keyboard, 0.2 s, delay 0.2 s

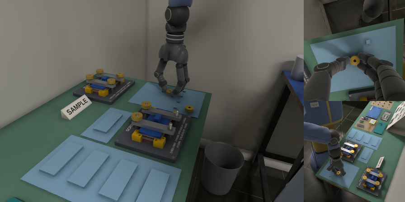R 82 330 677, 0 100 0, 80 0 -59, 20, tips 0 -23 178, 15 19 179, -15 20 179. Camera 1157, 2 50 87, 100 -4 0

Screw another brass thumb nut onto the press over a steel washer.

> x17 thumb 0 7 -3 index 0 -5 -2 middle 0 -5 -2
